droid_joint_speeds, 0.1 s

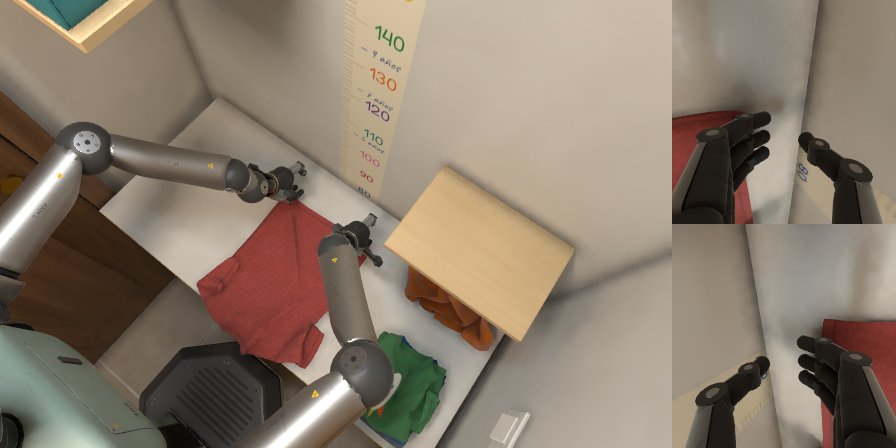R joints 91 18 -123 76 -38 -24 -33, 743 -117 67, 61 1 -79, -79 0 -61, 32, tips 0 -26 145, 23 24 147, 0 24 146, -23 24 147. L joints 92 20 -124 77 -36 -23 -34, 742 129 66, 61 -2 -79, 79 0 61, 32, tips 0 26 145, 23 -24 147, 0 -24 147, -23 -24 147. Torso joints 743. Base. Camera 372 -292 1176, 28 21 -94, 62 -78 1

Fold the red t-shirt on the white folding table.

[0.07, 0.06, 0.21, 0.31, -0.45, -0.09, 0.47, 0.75, 0.000, 0.000, 0.000, 0.000, 0.000, 0.000, 0.000, 0.000, 0.000, 0.000, 0.000, 0.000, 0.15, 0.03, -0.04, 0.07, -0.12, 0.22, -0.22, 0.75, 0.000, 0.000, 0.000, 0.000, 0.000, 0.000, 0.000, 0.000, 0.000, 0.000, 0.000, 0.000, 0.000, 0.000, 0.000, 0.00]
